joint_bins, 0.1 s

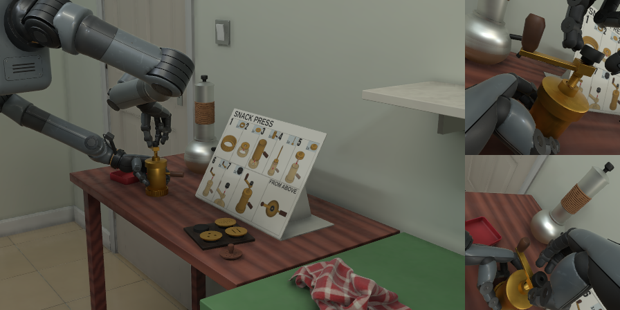R joints 41 59 -77 125 15 -63 77, 483 -84 169, 0 -1 -100, 97 25 0, 34, tips 17 21 123, 26 71 125, 6 72 125, -13 40 64. L joints 22 28 -66 83 64 0 42, 484 -82 42, -14 -87 -47, -99 16 0, 49, tips 17 -13 123, 26 -79 125, 6 -80 125, -14 -43 57. Torso joints 777. Base. Camera -669 -1480 616, 71 66 -27, 68 -73 0

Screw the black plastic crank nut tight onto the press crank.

143 136 117 125 153 158 88 90 128 128 128 128 128 128 128 128 128 128 128 129 128 128 128 128 128 128 128 92 128 128 128 128 128 128 128 128 128 128 128 128 128 128 128 128
